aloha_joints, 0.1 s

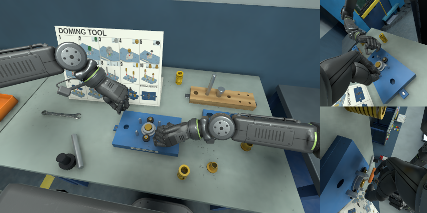R joints 68 43 -99 121 109 -17 -121, 365 56 80, 50 72 -49, -82 57 -1, 16, tips 14 19 90, 14 59 92, 5 36 62, -8 34 55, -18 32 50. L joints 92 70 -98 120 118 -61 -56, 387 190 141, 0 0 -100, 13 99 0, 0, tips 12 -34 103, 20 -39 105, 5 -40 105, -8 -34 51, -18 -33 46. Torso joints 716. Base. Head 9 53. Camera 126 13 547, 59 10 -80, 16 -99 0
[1.605, 1.221, -1.702, 2.100, 2.054, -1.067, -0.977, 0.00, 0.012, -0.034, 0.103, 0.020, -0.039, 0.105, 0.005, -0.040, 0.105, -0.008, -0.034, 0.051, -0.018, -0.033, 0.046, 1.186, 0.746, -1.732, 2.117, 1.895, -0.299, -2.118, 0.20, 0.014, 0.019, 0.090, 0.014, 0.059, 0.092, 0.005, 0.036, 0.062, -0.008, 0.034, 0.055, -0.018, 0.032, 0.050, 0.716, 0.000, 0.000, 0.000, 0.164, 0.930]

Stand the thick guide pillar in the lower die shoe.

[1.606, 1.221, -1.702, 2.101, 2.053, -1.067, -0.976, 0.00, 0.011, -0.037, 0.102, 0.020, -0.040, 0.104, 0.005, -0.039, 0.105, -0.008, -0.034, 0.051, -0.018, -0.033, 0.046, 1.484, 0.831, -1.971, 2.259, 1.503, -0.195, -1.453, 0.21, 0.014, 0.018, 0.091, 0.014, 0.059, 0.092, 0.005, 0.036, 0.062, -0.008, 0.034, 0.055, -0.017, 0.032, 0.049, 0.716, 0.000, 0.000, 0.000, 0.164, 0.929]
